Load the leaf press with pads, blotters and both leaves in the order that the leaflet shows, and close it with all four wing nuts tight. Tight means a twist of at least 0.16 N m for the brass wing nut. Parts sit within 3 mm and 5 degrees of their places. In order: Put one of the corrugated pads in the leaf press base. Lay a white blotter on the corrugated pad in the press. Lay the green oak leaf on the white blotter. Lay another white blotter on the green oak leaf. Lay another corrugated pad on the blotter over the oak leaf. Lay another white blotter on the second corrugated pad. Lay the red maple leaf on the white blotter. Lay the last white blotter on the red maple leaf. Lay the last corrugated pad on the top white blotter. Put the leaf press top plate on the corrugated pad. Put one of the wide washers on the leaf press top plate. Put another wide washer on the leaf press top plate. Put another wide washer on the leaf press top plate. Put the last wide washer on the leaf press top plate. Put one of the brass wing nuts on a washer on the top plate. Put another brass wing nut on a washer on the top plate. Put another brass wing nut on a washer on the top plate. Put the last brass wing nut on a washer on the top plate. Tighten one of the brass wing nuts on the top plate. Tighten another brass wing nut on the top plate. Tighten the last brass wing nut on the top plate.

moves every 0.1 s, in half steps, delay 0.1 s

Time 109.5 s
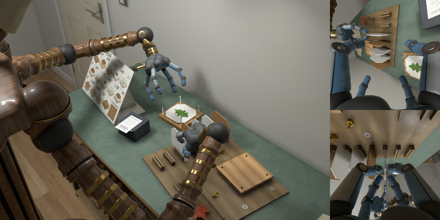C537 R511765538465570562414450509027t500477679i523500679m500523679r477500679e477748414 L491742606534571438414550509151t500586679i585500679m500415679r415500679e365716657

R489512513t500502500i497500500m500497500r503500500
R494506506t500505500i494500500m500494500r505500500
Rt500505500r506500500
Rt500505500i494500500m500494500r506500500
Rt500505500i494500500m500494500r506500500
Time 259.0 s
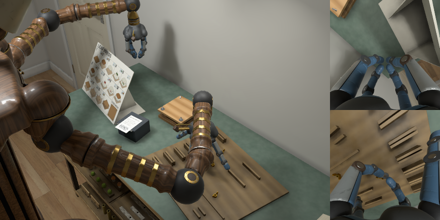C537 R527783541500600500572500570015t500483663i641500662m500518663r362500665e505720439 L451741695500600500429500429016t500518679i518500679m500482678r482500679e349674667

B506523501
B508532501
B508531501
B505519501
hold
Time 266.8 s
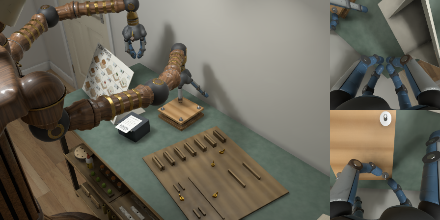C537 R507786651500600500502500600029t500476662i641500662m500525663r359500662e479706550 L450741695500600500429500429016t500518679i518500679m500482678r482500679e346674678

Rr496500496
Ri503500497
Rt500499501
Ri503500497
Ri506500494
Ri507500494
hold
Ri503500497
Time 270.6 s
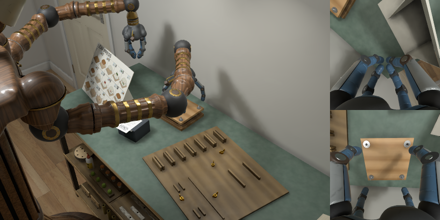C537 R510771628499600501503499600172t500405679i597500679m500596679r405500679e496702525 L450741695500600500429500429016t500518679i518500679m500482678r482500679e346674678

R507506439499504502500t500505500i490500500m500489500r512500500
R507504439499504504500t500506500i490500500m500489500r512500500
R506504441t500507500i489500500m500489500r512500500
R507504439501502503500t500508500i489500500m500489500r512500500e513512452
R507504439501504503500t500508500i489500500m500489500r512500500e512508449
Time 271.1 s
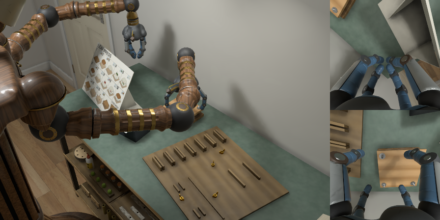C537 R512773612498600501505499600145t500414679i581500679m500579679r423500679e502706509 L450741695500600500429500429016t500518679i518500679m500482678r482500679e346674678

R507502439499504504500t500509500i489500500m500489500r512500500
R506502441499502504500t500509500i489500500m500488500r512500500
R505504443499502502500t500509500i488500500m500488500r512500500
R506504441499504502500t500509500i488500500m500488500r512500500
R506504441501504504500t500511500i488500500m500487500r512500500e504508453
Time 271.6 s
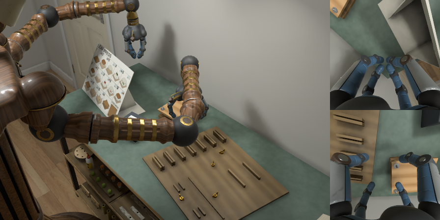C537 R514774596496600502509499600114t500428679i564500679m500562679r441500679e504709492 L450741695500600500429500429016t500518679i518500679m500482678r482500679e346674678

R506502441t500512500i487500500m500487500r512500500
R506502441499502502500t500512500i487500500m500487500r512500500
R506504441499504502500t500512500i487500500m500487500r511500500
R506504441499504504500t500512500i493500500m500494500r506500500
R506504441t500513500i493500500m500495500r504500500
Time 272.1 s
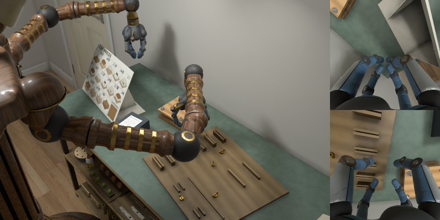C537 R516776580494600503512498599077t500447679i545500679m500543679r458500679e505712476 L450741695500600500429500429016t500518679i518500679m500482678r482500679e346674678

R506504441499502502500i498500500r501500500e495504454
R506504441499504502500t500501499i494500498m500495498r504500499
R504502440499504502500t500502500i498500500m500499500r501500500
R504504442501502504500t500502499i497500499m500498499r502500499
R505502443501502504500t500504499i498500499m500498499r502500499
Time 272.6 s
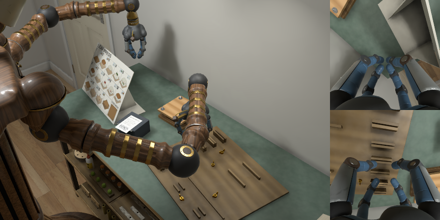C537 R518777564492600503515498599063t500456679i540500679m500539679r461500679e503714461 L450741695500600500429500429016t500518679i518500679m500482678r482500679e346674678

R506502441499504502500t500502500i501500500m500501500r499500500
R506504441499504502500i498500500m500499500r501500500e490498456
R505504443m500499500e489498458 L496498499
R505502443499502502500
R505502443499504502500t500501500i502500500m500502500r498500500
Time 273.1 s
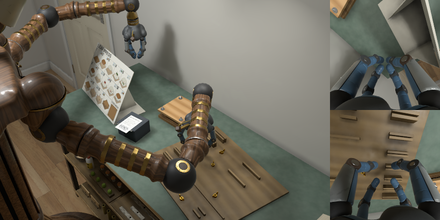C537 R520778548490599503517498598059t500459679i538500678m500538678r463500678e499716447 L450741695500600500429500429016t500518679i518500679m500482678r482500679e346674678

R504502442499504504500m500502501
R504504442r498500501
R505504443499502502500
R506504441499504502500e480502459
R506502441499504502500e482498462
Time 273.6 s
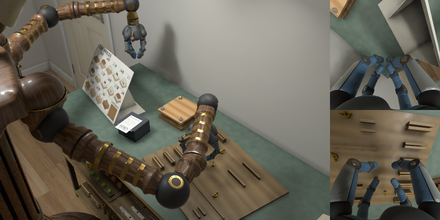C537 R522780532488599504520499598060t500460679i540500678m500540679r460500679e493718434 L450741695500600500429500429016t500518679i518500679m500482678r482500679e346674678

R505502443499502502500e481498464
R504504442499502502500e480500466
R504504442499504502500
R505502443499504502500
R505502443499502504500
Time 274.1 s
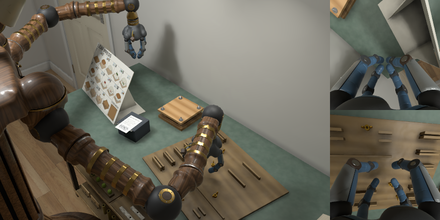C537 R524781516486599504524499597060t500460679i540500678m500540679r460500679e487718421 L450741695500600500429500429016t500518679i518500679m500482678r482500679e346674678

R505502443499502504500
R505502443499504502500
R505502443e479496469
R503502444499502502500e480494472
R501502454499502502500e484496479
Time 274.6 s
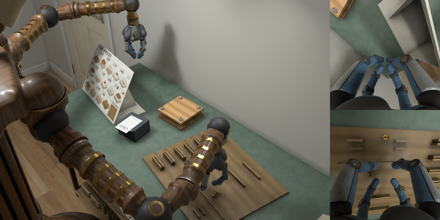C537 R526782501484599505526500597060t500460679i540500678m500540679r460500679e480719411 L450741695500600500429500429016t500518679i518500679m500482678r482500679e346674678

R501502468499502502500
R502500484
R499498496
hold
hold
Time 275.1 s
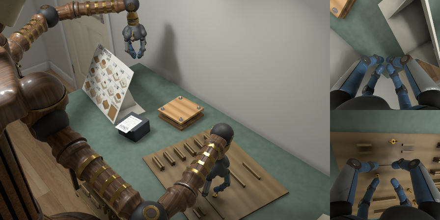C537 R527783495483598505527500596060t500460679i540500678m500540679r460500679e476718407 L450741695500600500429500429016t500518679i518500679m500482678r482500679e346674678

hold
hold
R497498501
R496498505
hold
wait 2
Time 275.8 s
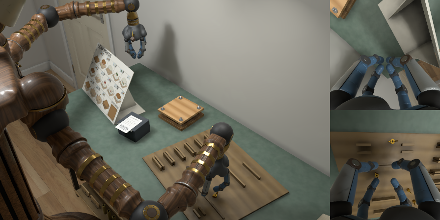C537 R527783495483598505527500596060t500460679i540500678m500540679r460500679e477718408 L450741695500600500429500429016t500518679i518500679m500482678r482500679e346674678

R497516501
R497534503
R497534503
R497522501
R498512499
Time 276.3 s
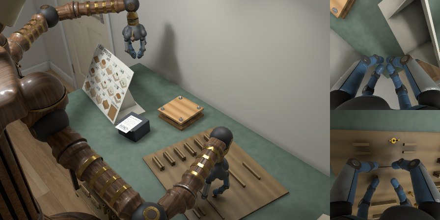C537 R527789496483598505527500596060t500460679i540500678m500540679r460500679e476721409 L450741695500600500429500429016t500518679i518500679m500482678r482500679e346674678

R496508499
R497504501
Rr497499501
R503502503r496500501
R508502507
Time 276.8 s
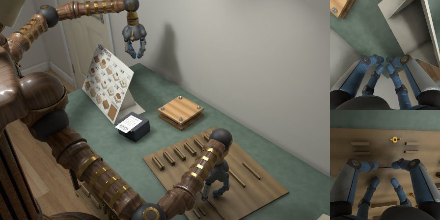C537 R527790496484599504527500596060t500460679i540500678m500540679r463500678e476722409 L450740695500600500429500429016t500518679i518500679m500482678r482500679e346674678

R512502508r494501502
R514500509r493501503
R508500507r492502503
Rr491502503
Rr491503503
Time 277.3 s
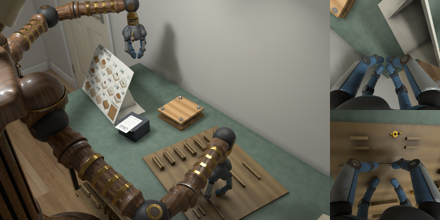C537 R530790497483598504527500596060t500460679i540500678m500540679r464498677e478722412 L450741695500600500429500429016t500518679i518500679m500482678r482500679e346674678

Rr490503504
R500500500
R500488500r490503504e508490503
R500476500500504500500t500502501i498500501m500497500r496502503e508484501
R510468497496526494500t500508501i493500501m500494500r506500500e505486498
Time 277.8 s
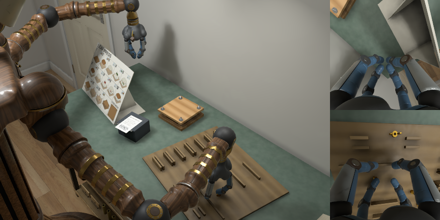C537 R530789497483599504527500596060t500460679i540500678m500540679r459501680e478721411 L450741695500600500429500429016t500518679i518500679m500482678r482500679e346674678

R519466494491548488500t500505500i494500500r510499498e504488499
R527474490489558483500t500506499i494500499m500494499r510499498e504492501
R529486489491558484500m500498499r504499498e503498503
R524498492494546487500t500503499i497500499m500498499r503499498
R517506495495534490500t500501500i498500500m500498500r503500500
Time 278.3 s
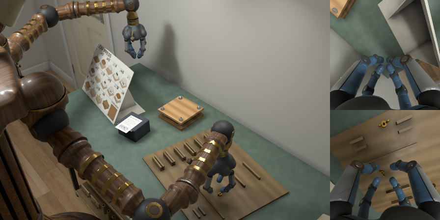C537 R537783496495600502564502577045t500468679i533500679m500533679r466500679e478718410 L450740695500600500429500429016t500518679i518500679m500482678r482500679e346674678

R507504498498518493500t500501500i498500500m500498500r502500500
Ri499500500
Ri499500500m500499500r501500500
Ri498500499m500498499r502500499
Rt500501499
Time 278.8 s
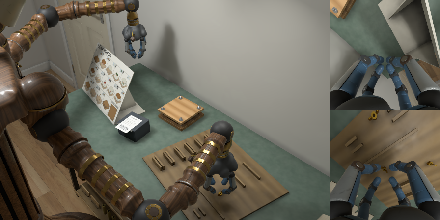C537 R540784495500600500575500566042t500469678i531500678m500531678r469500678e478720410 L450740695500600500429500429016t500518679i518500679m500482678r482500679e346674678

Rt500501500i499500500m500499500r501500500
Ri499500500m500499500r501500500
hold
R498500499t500501499i498500499m500498499r502500499
R505516498500494500500t500499501i501500501m500501501r499500501
R510532495500488500500t500499501
R506534496t500499501
R501526498500496500500
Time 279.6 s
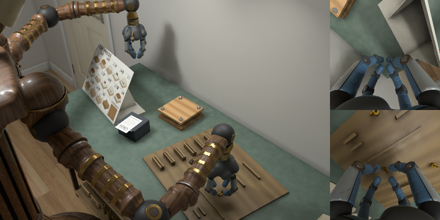C537 R541788494500600500572500569040t500470679i530500679m500530678r470500678e478721411 L450740695500600500429500429016t500518679i518500679m500482678r482500679e346674678

R498514499
R496508501
hold
hold
hold
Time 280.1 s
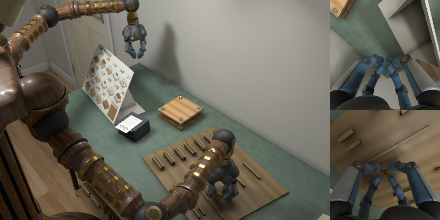C537 R541793494499600500571500571041t500470679i530500679m500530679r470500679e477724411 L450740695500600500429500429016t500518679i518500679m500482678r482500679e346674678

R498498499t500505500i495500500m500495500r505500500
hold
Rt500505500i495500500m500495500r505500500
Rt500506500i495500500m500495500r505500500
Rt500501500i495500500m500499500r505500500
Rt500503498i496500498m500495497r504500498
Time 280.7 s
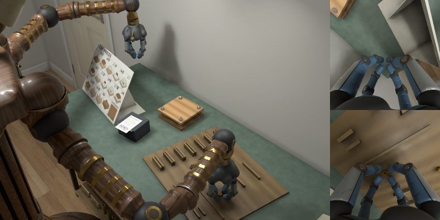C537 R541793494500600500571500571031t500475680i525500679m500526679r475500679e477724411 L450740695500600500429500429016t500518679i518500679m500482678r482500679e346674678

Rt500503497i497500497m500494496r503500497
Rt500506498i496500498m500492497r504500498
Rm500493498
hold
hold
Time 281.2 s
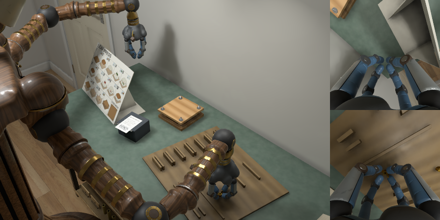C537 R541793494500600500571500571030t500476679i519500677m500525679r481500677e477724411 L450741695500600500429500429016t500518679i518500679m500482678r482500679e346674678

hold
R497496501
R497490501
R498482499
R498472499e510482501
R491460520500494500500
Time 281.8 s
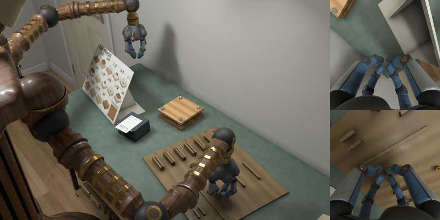C537 R541791494500600500571500571029t500476680i518500677m500525680r482500677e477723411 L450741695500600500429500429016t500518679i518500679m500482678r482500679e346674678

R479450558500482500500
R471450587500474500500
R467458599500472500500e551480560
R466466603500472500500e551478565
R466472603500472500500e549480570
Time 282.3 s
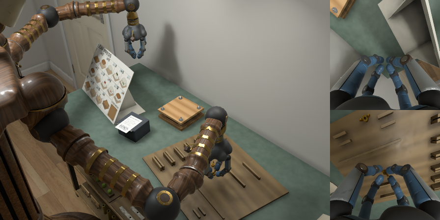C537 R535779513500600500556500583029t500476680i518500677m500525680r482500677e486717419 L450741695500600500429500429016t500518679i518500679m500482678r482500679e346674678

R466474603500472500500
R464476602500472500500
R463480604502472501500
R465482604502474501500e537488587
R465484604502472501500e534484590
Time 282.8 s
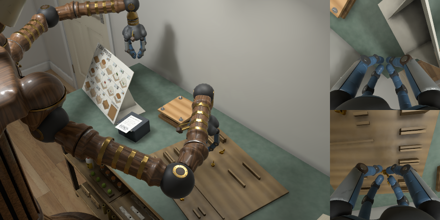C537 R526773542499600500532500595029t500476680i518500677m500525680r482500677e497713439 L450741695500600500429500429016t500518679i518500679m500482678r482500679e346674678

R465484604501472498500e530486595
R466486603501472498500e525488598
R463488604502472501500e520490600
R465490604502472501500e515486601
R466490603503472499500
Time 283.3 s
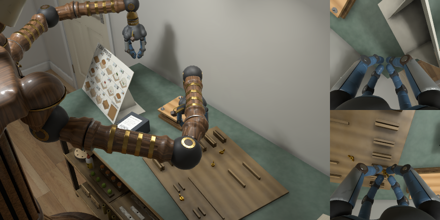C537 R517770570499600500505500600029t500476680i518500677m500525680r482500677e505709464 L450741695500600500429500429016t500518679i518500679m500482678r482500679e346674678

R466492603503472499500
R463494604503472499500
R465498598501474498500e495488600
R471500589501476498500e490488594
R479506565503484499500e490496571
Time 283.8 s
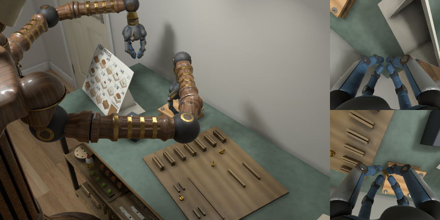C537 R508769598500600499480501598029t500476680i518500677m500525680r482500677e505705492 L450741695500600500429500429016t500518679i518500679m500482678r482500679e346674678

R488514528503492499500
R497514501
R502508494
R499504496
R499502497
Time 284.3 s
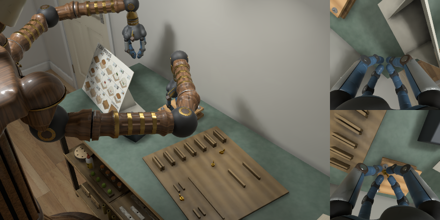C537 R506772605500600500474500597029t500476680i518500677m500525680r482500677e504705500 L450740695500600500429500429016t500518679i518500679m500482678r482500679e346674678

hold
hold
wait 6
R499498496
hold
hold
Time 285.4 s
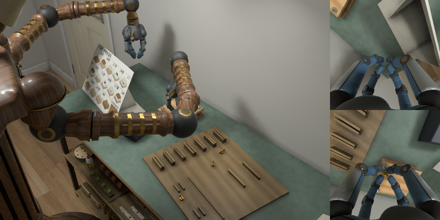C537 R506772604500600500474500597029t500476680i518500677m500525680r482500677e504706499 L450741695500600500429500429016t500518679i518500679m500482678r482500679e346674678

hold
R498504499
R498510499
R498512499
R500512500
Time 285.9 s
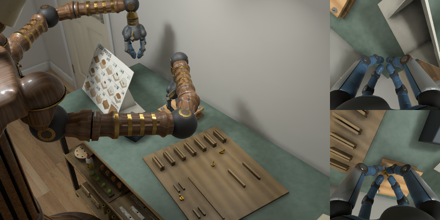C537 R506774605500600500474500597029t500476680i518500677m500525680r482500677e504707500 L450741695500600500429500429016t500518679i518500679m500482678r482500679e346674678

R501510498
R499508497
R499506497
R499506497
R499506497
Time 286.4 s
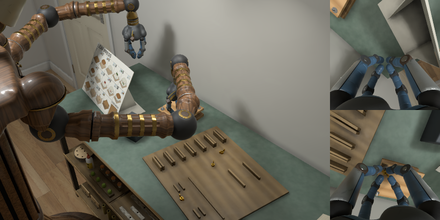C537 R506777605500600500474500597029t500476680i518500677m500525680r482500677e503708500 L450741695500600500429500429016t500518679i518500679m500482678r482500679e346674678

R499506497
hold
hold
hold
R499502497
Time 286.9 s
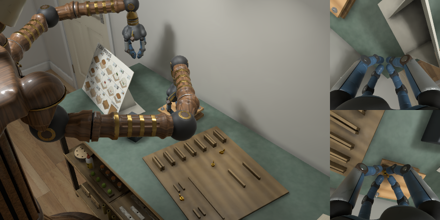C537 R506778605500600500474500597029t500476680i518500677m500525680r482500677e503709500 L450741695500600500429500429016t500518679i518500679m500482678r482500679e346674678

R499506497
R499508497
R499508497t500503499m500494498
Rt500501499m500498499
Rt500499500i501500500m500500499r499500500
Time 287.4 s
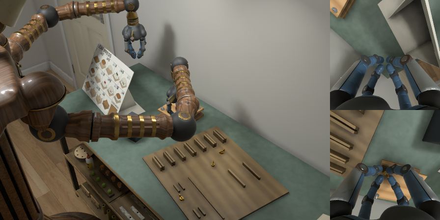C537 R506780605500600500474500597030t500477679i518500677m500526680r482500677e503710500 L450741695500600500429500429016t500518679i518500679m500482678r482500679e346674678

Rt500498500i502500500m500501500r498500500
Rt500497500i503500500m500501500r497500500
Rt500497500i503500500m500502500r497500500
Rt500495500i507500501m500505499r494500501
Ri508500502m501505499r492500502
Ri508500502m500502500r493500502
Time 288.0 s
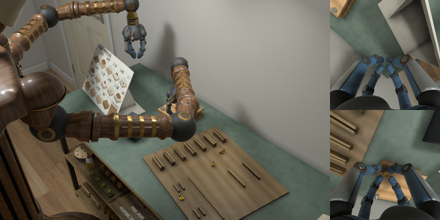C537 R506780605500600500474500597037t500472679i522500677m500529680r478500677e503710500 L450741695500600500429500429016t500518679i518500679m500482678r482500679e346674678

Rm500499500r495500501
hold
hold
Ri501500500r499500500
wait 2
R499476497
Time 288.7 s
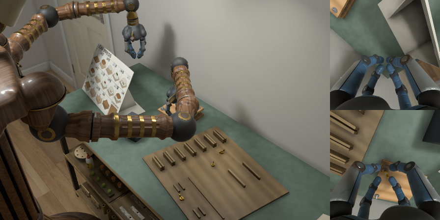C537 R506780605500600500474500597041t500470679i530500679m500530679r470500679e503710500 L450741695500600500429500429016t500518679i518500679m500482678r482500679e346674678

R503454492500502500500e506474502
R515448463500510500500e511472474
R528458432500516500500
R536474415499520502500
R540488410499522502500
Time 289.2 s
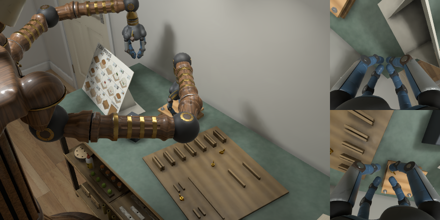C537 R510770595501600500482500598041t500470679i530500679m500530679r470500679e505706492 L449741695500600500429500429016t500518679i518500679m500482678r482500679e346674678

R540498410499520502500e501508424
R540504410500520500500e499506425
R539508412500520500500e496506428
R538512411499520502500e492510432
R538514411497522501500e489512435
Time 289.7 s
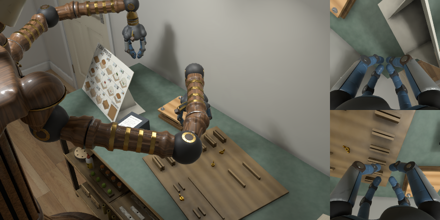C537 R522771571500600501502499600041t500470679i530500679m500530679r470500679e505708469 L450741695500600500429500429016t500518679i518500679m500482678r482500679e346674678

R538518411498522499500e487514436
R539522414498520499500e484514437
R538526416500520500500e482518443
R536530417500520500500e479522446
R532534420498520499500e479522452
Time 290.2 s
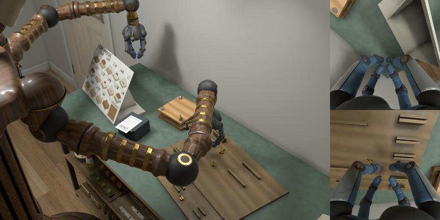C537 R533777548500600501522499598041t500470679i530500679m500530679r470500679e501712449 L450741695500600500429500429016t500518679i518500679m500482678r482500679e346674678

R526534437498516499500e483516464
R517530459500512500500
R507516481
hold
hold
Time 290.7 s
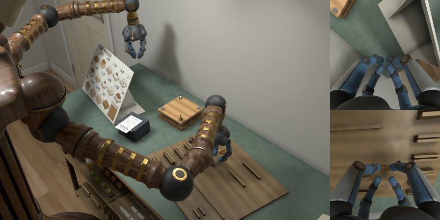C537 R538785535499600501532499595041t500470679i530500679m500530679r470500679e496716439 L450741695500600500429500429016t500518679i518500679m500482678r482500679e346674678

hold
hold
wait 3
R497496501
hold
hold
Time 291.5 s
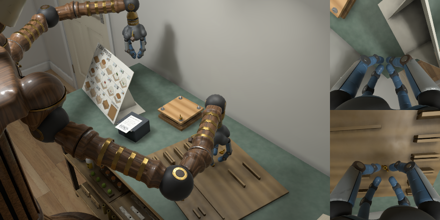C537 R538784536500600500532500595041t500470679i530500679m500530679r470500679e496716439 L450741695500600500429500429016t500518679i518500679m500482678r482500679e346674678

hold
R500518500500498500500
R499536502500496500500
R499536502500496500500
R498524499
R498516499
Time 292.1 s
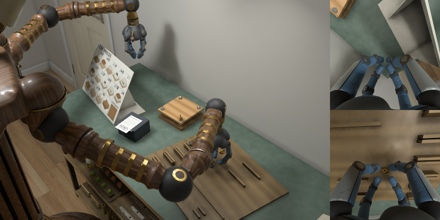C537 R539790536499600500530500595041t500470679i530500679m500530679r470500679e496719440 L450741695500600500429500429016t500518679i518500679m500482678r482500679e346674678

R498510499
hold
hold
Rt500504499i497500500m500496499r502500500
Rt500506499i495500500m500494499r504500500
Rt500506500m500495500r504500500
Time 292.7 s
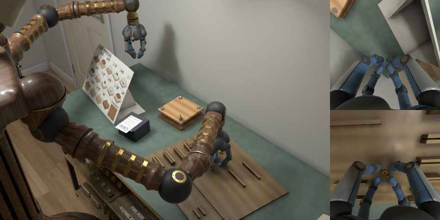C537 R539793536499600500530500595040t500470679i530500679m500530679r470500679e495720440 L450741695500600500429500429016t500518679i518500679m500482678r482500679e346674678

Rt500505500i495500500m500496500r505500500
Rt500499500i495500500m500501500r505500500
Rr505500500
Rt500503499i498500499m500496499r502500499
Rt500506498i496500497m500493497r503500497
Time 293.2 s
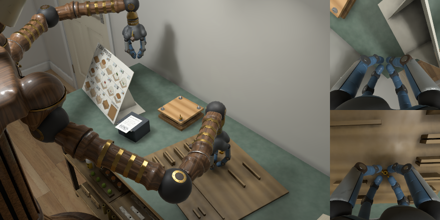C537 R539793536499600500530500595033t500474679i522500679m500527679r477500679e495720440 L450741695500600500429500429016t500518679i518500679m500482678r482500679e346674678

Rt500506498r502500498
hold
Rm500494498
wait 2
R498494499
R498486499
R498476499
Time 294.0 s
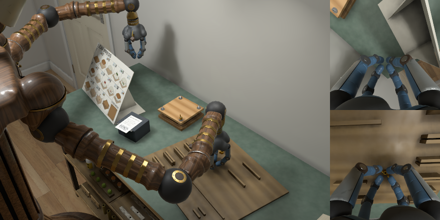C537 R539793536499600500530500595029t500476679i519500676m500525679r480500677e495720440 L450741695500600500429500429016t500518679i518500679m500482678r482500679e346674678

R494468504e510480508
R479456531
R461450563
R451454580
R449462584e525484568
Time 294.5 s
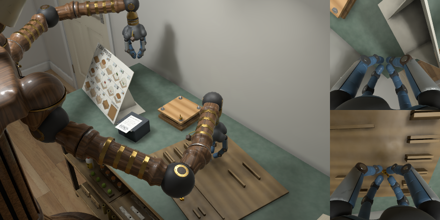C537 R535783543500600501530500595029t500476679i519500676m500525679r480500677e498716444 L450740695500600500429500429016t500518679i518500679m500482678r482500679e346674678

R447470583
R447472585
R446476587
R447480585e514490581
R447482585e511488584
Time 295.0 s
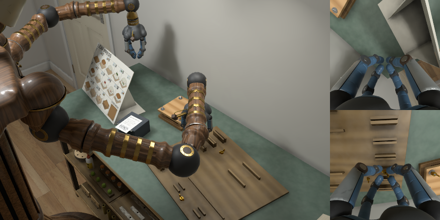C537 R521775566500600500530500595029t500476679i519500676m500525679r480500677e503714463 L450741695500600500429500429016t500518679i518500679m500482678r482500679e346674678

R446482587e507492589
R446484587e502494590
R446486587e498494589
R446486587e495494594
R447488585e491494592
